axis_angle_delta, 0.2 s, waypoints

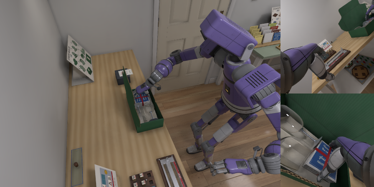R 548 -243 853, 1 -11 -99, 100 -4 2, 96, tips 16 -14 122, 21 109 123, 4 107 125, -12 107 121. L 337 411 943, 39 -13 -91, -86 28 -42, 65, tips 15 -7 124, 21 -87 125, 4 -87 126, -13 -88 122. Base. Camera 774 638 1820, -17 -68 -71, -96 26 -2

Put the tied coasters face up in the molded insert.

right position: 0.5 0.4 -0.4; rotation: -0.03 0.00 1.00 1.1; gripper: 9.1; thumb: -0.2 3.9 0.4; index: 0.0 -2.0 0.5; middle: -0.1 -1.2 0.1; ring: 0.1 -0.8 0.2
left position: 0.0 0.0 0.0; gripper: 6.5; thumb: 0.0 0.0 0.0; middle: 0.0 0.0 0.0; ring: 0.0 0.0 0.0
base: 0.0 0.0 0.0
